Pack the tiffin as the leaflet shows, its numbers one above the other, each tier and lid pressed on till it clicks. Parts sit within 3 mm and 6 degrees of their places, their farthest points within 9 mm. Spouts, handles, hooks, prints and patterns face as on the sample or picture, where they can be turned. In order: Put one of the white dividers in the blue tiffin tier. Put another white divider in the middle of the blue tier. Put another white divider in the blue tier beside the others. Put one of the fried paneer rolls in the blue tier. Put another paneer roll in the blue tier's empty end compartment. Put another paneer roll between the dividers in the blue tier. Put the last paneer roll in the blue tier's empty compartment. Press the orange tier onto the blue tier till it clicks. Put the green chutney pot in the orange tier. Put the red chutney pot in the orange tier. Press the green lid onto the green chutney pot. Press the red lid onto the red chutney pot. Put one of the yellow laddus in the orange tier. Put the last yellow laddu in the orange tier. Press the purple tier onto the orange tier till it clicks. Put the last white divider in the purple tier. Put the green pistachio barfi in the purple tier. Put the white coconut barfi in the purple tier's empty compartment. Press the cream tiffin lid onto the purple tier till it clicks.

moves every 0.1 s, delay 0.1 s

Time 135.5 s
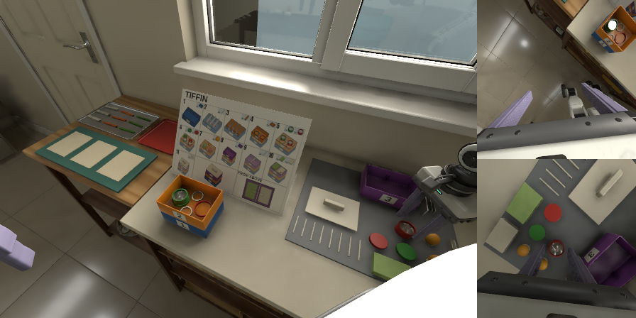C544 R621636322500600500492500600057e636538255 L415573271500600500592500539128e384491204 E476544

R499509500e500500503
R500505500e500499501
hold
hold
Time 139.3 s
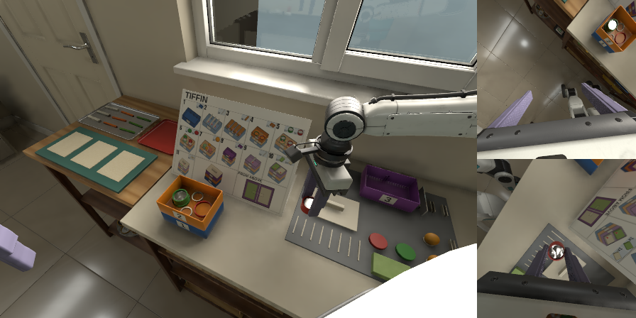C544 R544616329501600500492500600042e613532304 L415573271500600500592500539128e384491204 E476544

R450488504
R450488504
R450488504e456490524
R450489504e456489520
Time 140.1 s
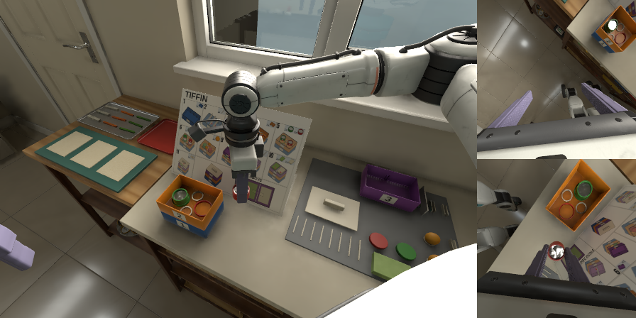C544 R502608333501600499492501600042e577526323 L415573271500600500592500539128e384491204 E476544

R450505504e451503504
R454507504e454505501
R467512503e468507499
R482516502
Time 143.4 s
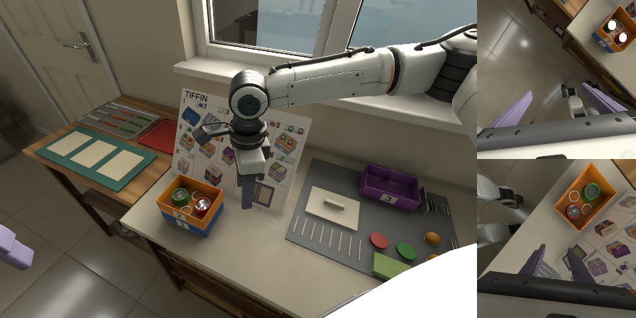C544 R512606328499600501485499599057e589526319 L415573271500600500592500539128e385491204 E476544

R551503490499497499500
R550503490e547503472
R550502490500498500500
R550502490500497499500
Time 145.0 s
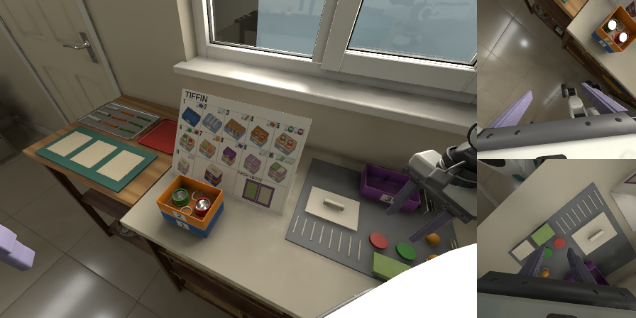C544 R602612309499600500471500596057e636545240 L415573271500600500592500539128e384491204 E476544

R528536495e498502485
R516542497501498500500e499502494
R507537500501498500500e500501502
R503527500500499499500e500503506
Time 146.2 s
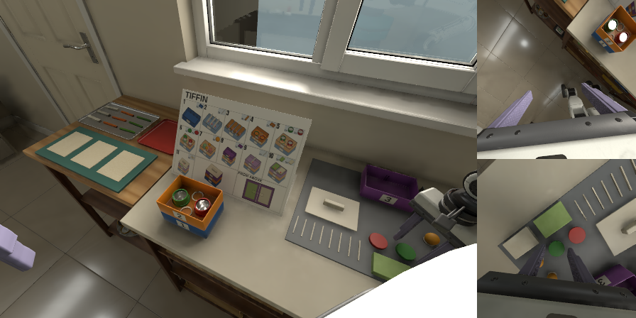C544 R614639307500600500467500594057e635546240 L415573271500600500592500539128e384491204 E476544

R500507500
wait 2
R500500500500500500460
R500500500500500500460
R500500500500500500460
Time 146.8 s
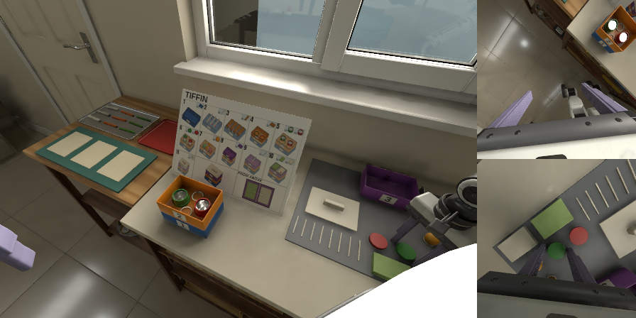C544 R614641307500600500467500594057e636546241 L415573271500600500592500539128e384491204 E476544

hold
R500500500500500500490
R500500500500500500490
R500500500500500500490
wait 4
R500496500
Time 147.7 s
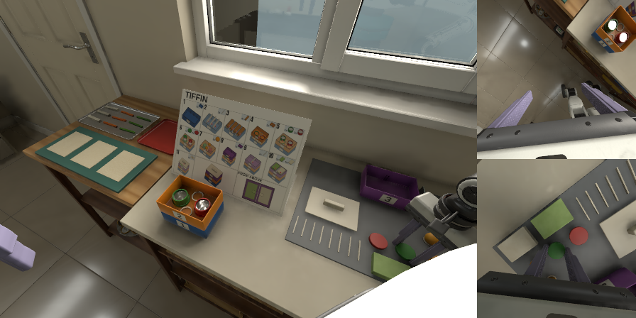C544 R614641307500600500467500594043e636546241 L415573271500600500592500539128e384491204 E476544

R498492500e499503496
R489487502
R478482505500501500500
R467478508500502500500
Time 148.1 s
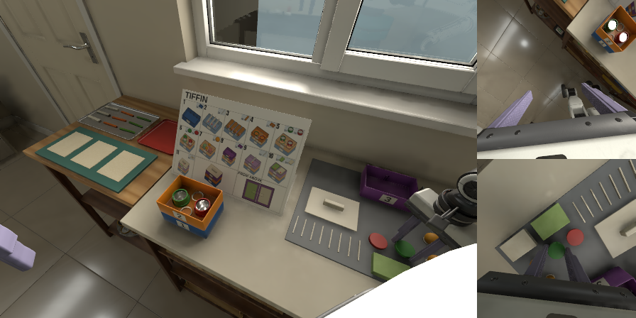C544 R610637308500600500467500594043e635547240 L415573271500600500592500539128e384491204 E476544

R459476509500503500500e501499524
R455475510e500501530
R454476510500502501500
R453479510499503501500
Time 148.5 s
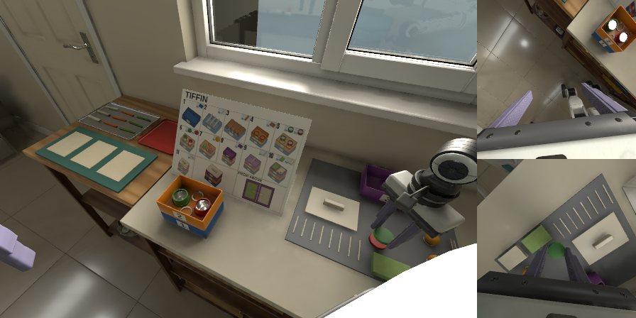C544 R592626312501600501470500595043e636546250 L415573271500600500592500539128e384491204 E476544

R452481511499503501500
R451485511500502501500
R450488511500502501500
R450491511500503501500
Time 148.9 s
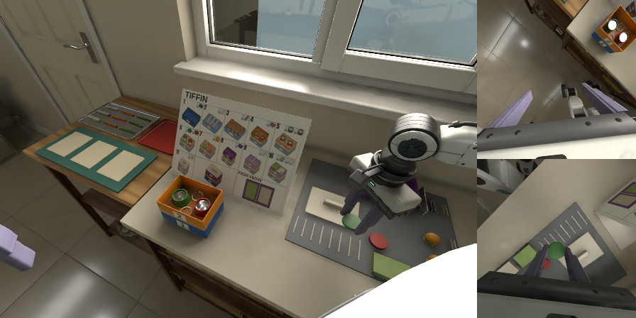C544 R568618318500600500474500597043e630538279 L415573271500600500592500539128e384491204 E476544

R449493512500503501500
R449494512500502500500
R449494511500502500500e459478547
R449493511500503501500e457478540
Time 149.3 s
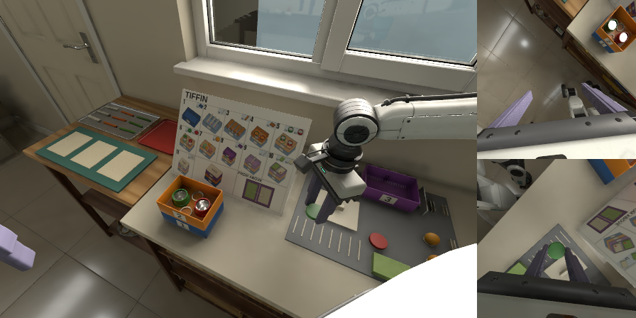C544 R548615322501600500478501598043e619531297 L415573271500600500592500539128e384491204 E476544

R449493511
R449494511500502501500
R449494512500503501500
R449494512
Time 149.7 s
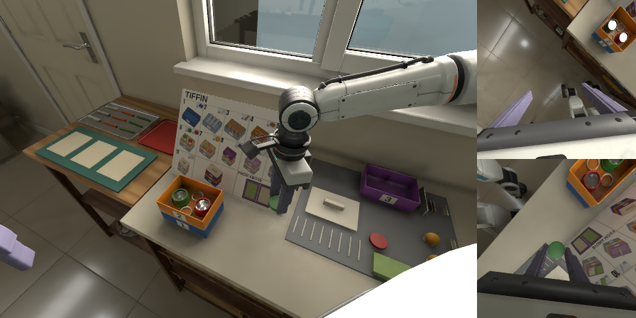C544 R522612329500600499483501598043e593522317 L415573271500600500592500539128e384491204 E476544

R449494511501502501500
R449495511501503501500e452495513
R449496512
R449498512500502500500
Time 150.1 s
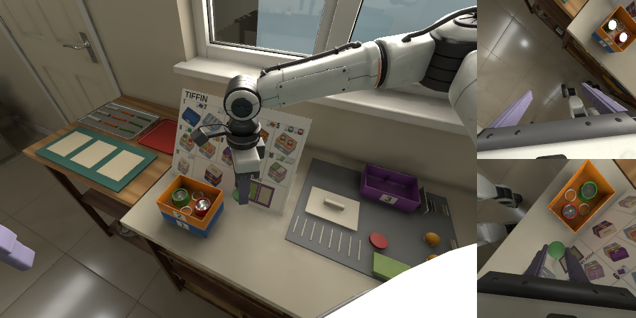C544 R502609333500600500486500599043e576521322 L415573271500600500592500539128e384491204 E476544

R450500511500503500500
R449502512501503501500
R449504512501502501500e450506496
R451506512501502501500
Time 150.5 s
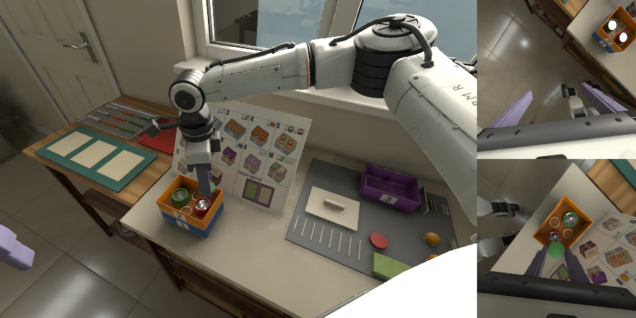C544 R476610339501600499490501599043e547524324 L415573271500600500592500539128e384491204 E476544

R454507511501502501500
R467512508
R482515506501501500500
R494511504
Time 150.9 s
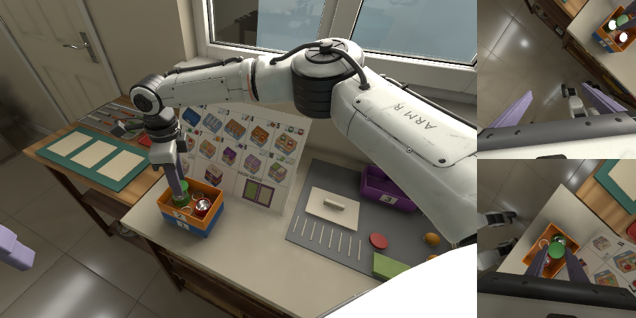C544 R461615343500600499492501600043e531531320 L415573271500600500592500539128e385491204 E476544

hold
hold
hold
R499505501
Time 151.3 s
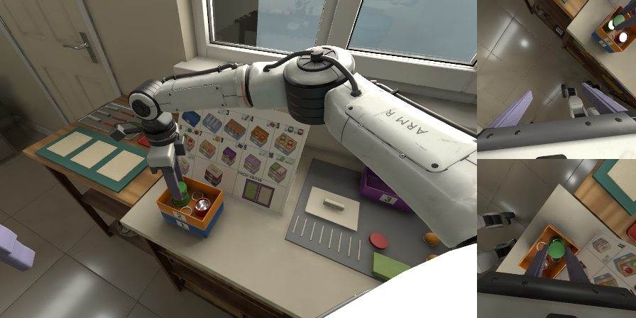C544 R461616343500600500492500600043e530531320 L415573271500600500592500539128e384491204 E476544

R498511502
R498515502501500501500
R499515501
R501512500500500500500
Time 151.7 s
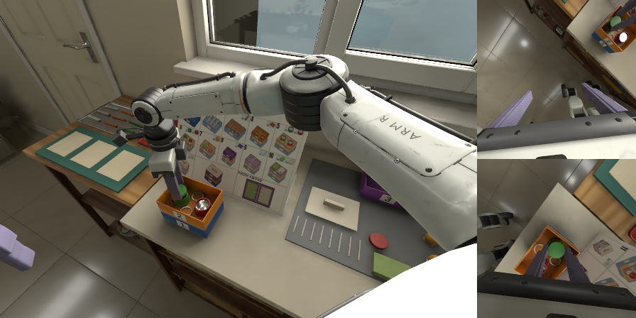C544 R460622344499600500492500600043e529535320 L415573271500600500592500539128e384491204 E476544

R500508501
R500511502
R501513502
R501516502
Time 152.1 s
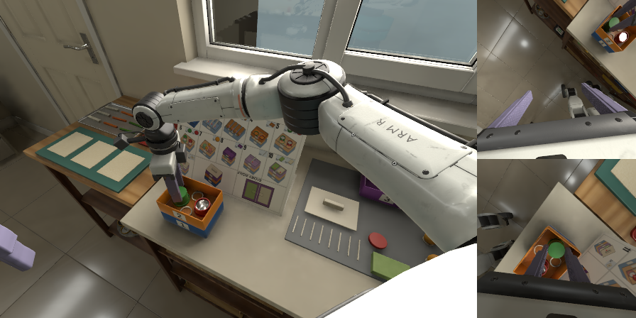C544 R460622344499600500492499600043e529536320 L415573271500600500592500539128e384491205 E476544

R501519502
R500520503
R500522503
R501522503
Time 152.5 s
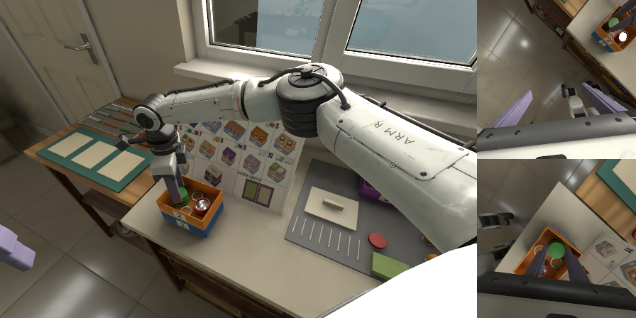C544 R460623344499600500492500600044e528537321 L415573272500600500592500539128e384491205 E476544

R501520503
R501515503e500501499
R501510503e498500500
R501505503
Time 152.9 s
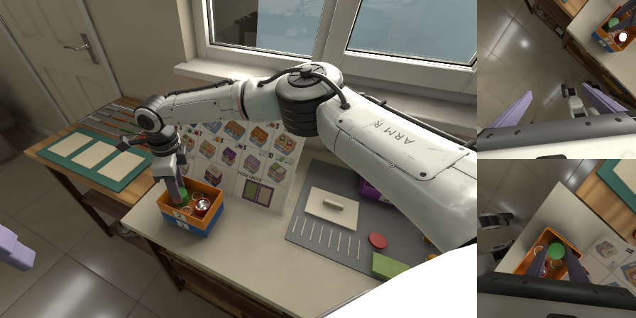C544 R460623344499600499492501600043e528535320 L415573271500600500592500539128e384491205 E476544

R501501503
R501498503
R501497502
R500497502
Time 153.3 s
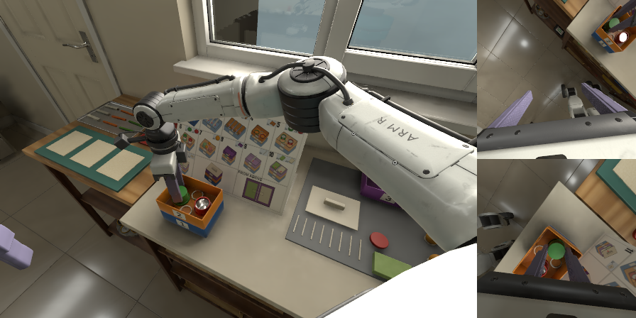C544 R461622343500600499492501600043e529535320 L415572271500600500592500539128e385491204 E476544

hold
R500499501
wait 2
R500502501
R500504501
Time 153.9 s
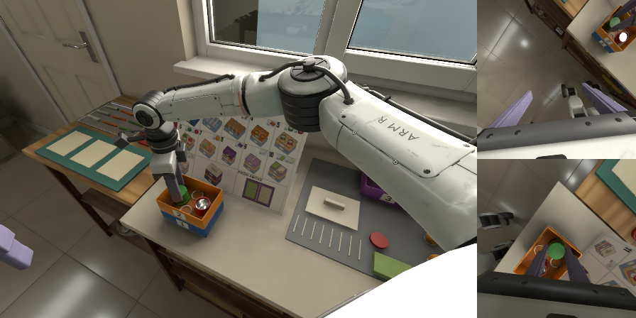C544 R460622344500600500492500600043e529534320 L415572271500600500592500539128e385491204 E476544

R500505501
R500504501500500500510
R500504501500500500509
hold
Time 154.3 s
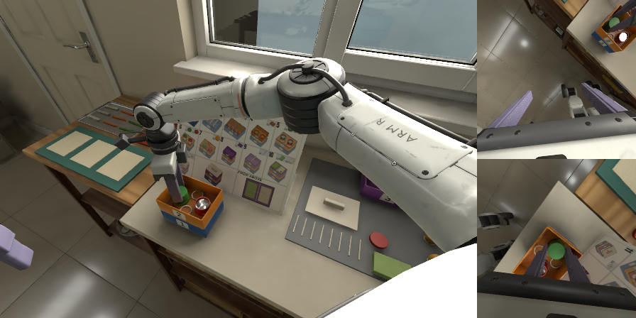C544 R461623344500600500492500600053e529535320 L415572271500600500592500539128e385491204 E476544

hold
hold
hold
hold
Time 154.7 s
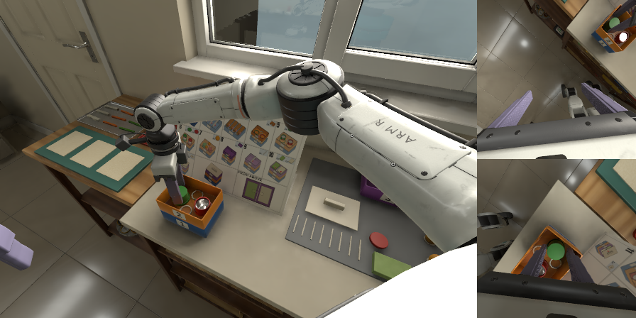C544 R460624344500600500492500600052e529535320 L415572271500600500592500539128e385491204 E476544

hold
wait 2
R503488499
R508476498500499500500
R521472496
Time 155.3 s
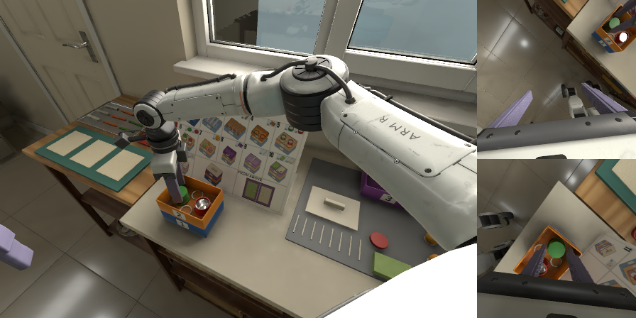C544 R461620343500600500492500600052e530534320 L415572271500600500592500539128e385491204 E476544

R535475493500498500503e539475511
R546484492500497500500e549477510
R551494490500497500500
R553501489499497499500
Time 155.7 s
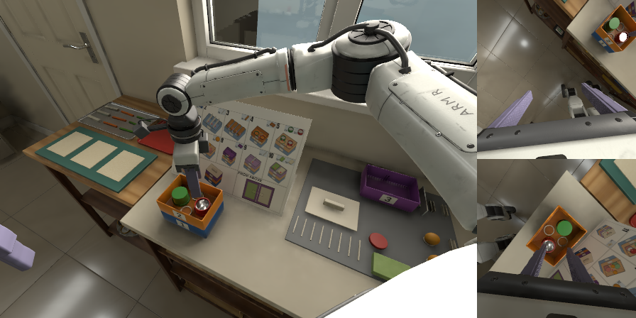C544 R481612340499600501488499599055e552524325 L415573271500600500592500539128e384491204 E476544

R553502489499497499500
R553503489499497499500
R553503489499498499500e549496493
R553503490499498499500e549496489
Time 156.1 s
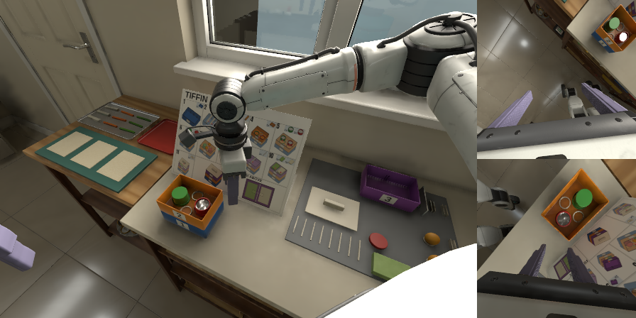C544 R501613335499600501484499599055e570523324 L415573271500600500592500539128e384491204 E476544

R553503490500497499500e550499485
R552503489500497499500
R552502489499497499500
R552502490499497499500
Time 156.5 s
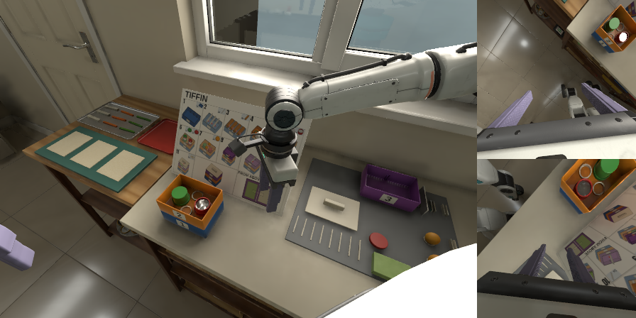C544 R525613330499600501480499598055e593522317 L415573271500600500592500539128e384491204 E476544

R553503490500497499500
R552503490500498500500
R552503489500498500500
R552503489500497499500
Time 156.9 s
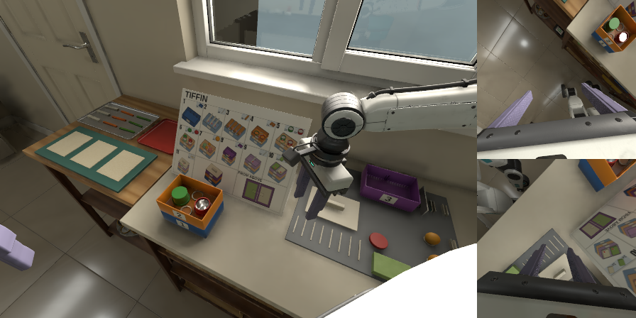C544 R548614325499600501476499597055e615528302 L415573271500600500592500539128e384491204 E476544

R552505490499497499500
R552509490499498499500
R551512490500498499500
R550516490500497499500
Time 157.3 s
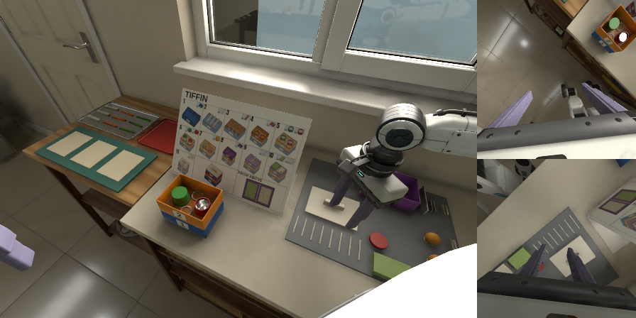C544 R574618319499600500472499596055e633540273 L415573271500600500592500539128e384491204 E476544

R549520491500497499500
R547522491500497499500
R543523492
R530523494500499499500
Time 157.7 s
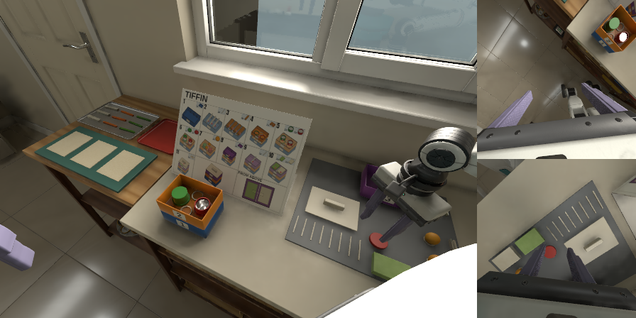C544 R595628315499600500468500595055e636543254 L415573271500600500592500539128e384491204 E476544

R516521497500499499500e500502494
R506513499
hold
hold
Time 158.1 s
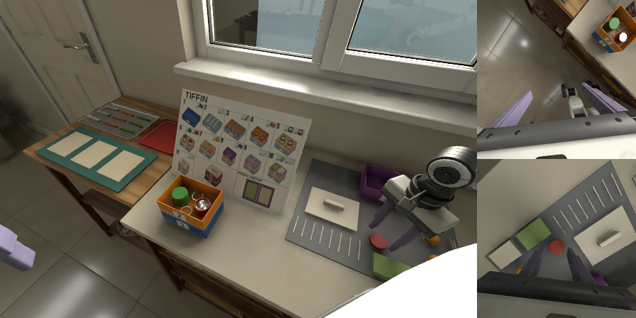C544 R599634314500600500467500594055e636544253 L415573271500600500592500539128e384491204 E476544

hold
hold
R500509501
R501516501
R501516501e500494509
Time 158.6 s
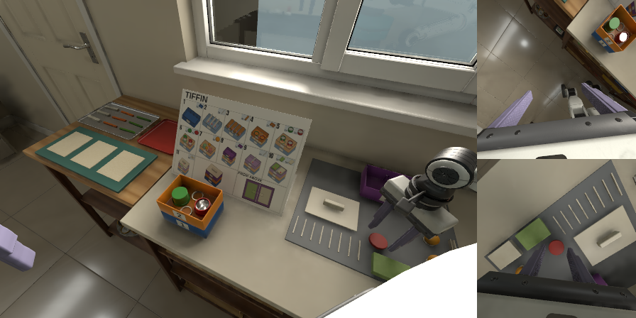C544 R599637314500600500467500594055e636544255 L415573271500600500592500539128e384491204 E476544

R500513500e500492509
R500507500
R500502500
hold
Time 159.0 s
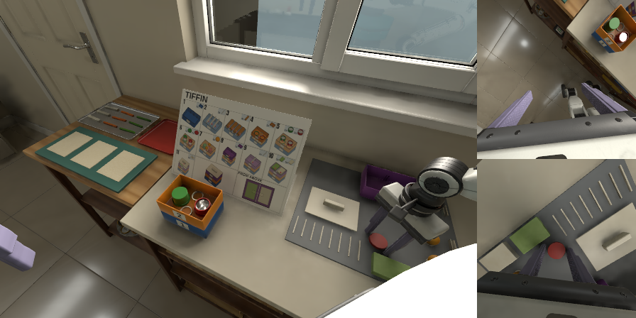C544 R599641315500600500467500594055e636541257 L415573271500600500592500539128e384491204 E476544

R500500500500500500460
R500500500500500500460
R500500500500500500460
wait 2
R500500500500500500460
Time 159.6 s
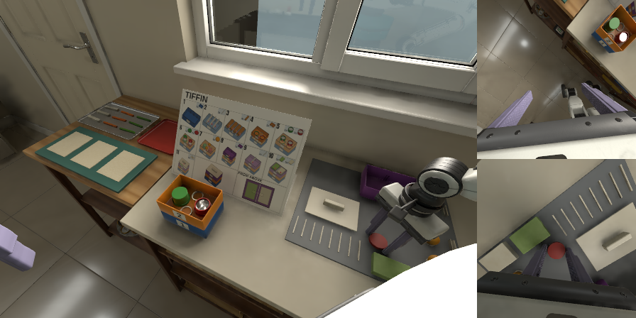C544 R599641314500600500467500594044e636541257 L415573271500600500592500539128e384491204 E476544

R500500500500500500490
R500500500500500500490
R500500500500500500490
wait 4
R500496500
R498491500
R489485501
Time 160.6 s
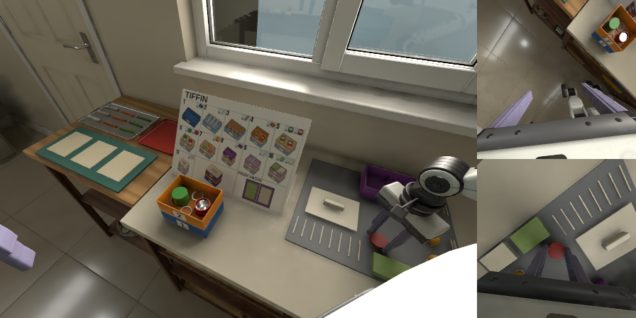C544 R599640314500600500467500594043e636541257 L415573271500600500592500539128e384491204 E476544

R479480504500501500500
R469475506500503500500
R460471506500503500500
R456471507500503500500
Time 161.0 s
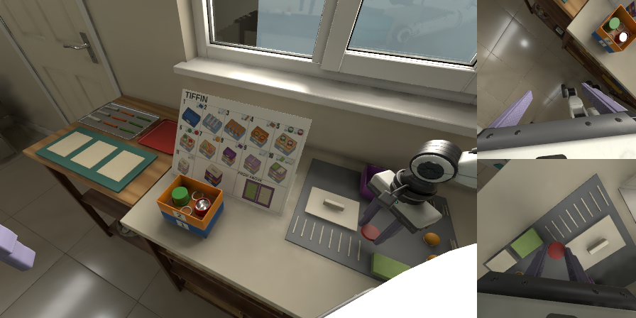C544 R588630316500600500470500595043e635541261 L415573271500600500592500539128e384491204 E476544

R454474508500503500500
R452478508499503501500
R451482508499503501500
R450486508500503501500
